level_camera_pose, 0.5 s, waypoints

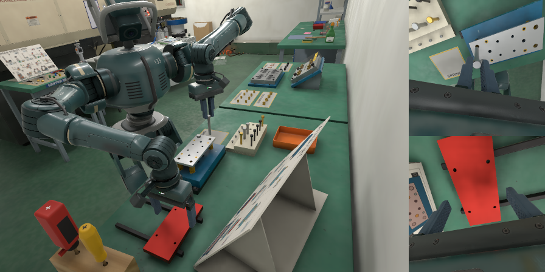R -123 500 422, 0 100 1, -90 0 44, 100. L -17 366 750, 0 100 0, -85 1 -52, 15. Base. Camera 565, -4 52 85, 100 9 0
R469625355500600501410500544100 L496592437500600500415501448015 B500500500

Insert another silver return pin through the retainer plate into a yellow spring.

R469625356 L495602438500600500415500448010
